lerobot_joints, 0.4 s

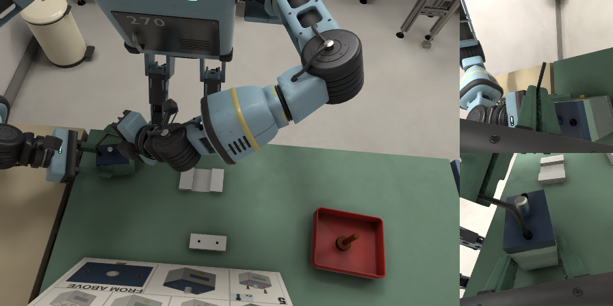R joints 90 50 -79 102 125 -57 -70, 451 -104 31, -18 80 -57, 98 22 0, 48. L joints 126 21 -117 98 -7 39 -7, 410 -80 109, -37 -80 -47, 25 40 -88, 3. Torso joints 432. Base. Camera 769 176 740, -46 1 -89, -7 100 5
{"right_j1.pos": 90.2, "right_j2.pos": 50.3, "right_j3.pos": -78.9, "right_j4.pos": 101.9, "right_j5.pos": 124.8, "right_j6.pos": -56.9, "right_j7.pos": -69.8, "right_grip.pos": 44, "left_j1.pos": 126.4, "left_j2.pos": 21.2, "left_j3.pos": -117.0, "left_j4.pos": 97.5, "left_j5.pos": -6.6, "left_j6.pos": 39.3, "left_j7.pos": -6.5, "left_grip.pos": 3, "t1.pos": 432.5, "forward.pos": 0.0, "left.pos": 0.0, "turn_left.pos": 0.0}

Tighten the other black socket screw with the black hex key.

{"right_j1.pos": 90.2, "right_j2.pos": 50.1, "right_j3.pos": -79.0, "right_j4.pos": 101.2, "right_j5.pos": 124.7, "right_j6.pos": -57.8, "right_j7.pos": -70.8, "right_grip.pos": 35, "left_j1.pos": 125.8, "left_j2.pos": 20.3, "left_j3.pos": -117.1, "left_j4.pos": 93.7, "left_j5.pos": -7.9, "left_j6.pos": 45.5, "left_j7.pos": -8.2, "left_grip.pos": 0, "t1.pos": 432.0, "forward.pos": 0.0, "left.pos": 0.1, "turn_left.pos": 0.0}
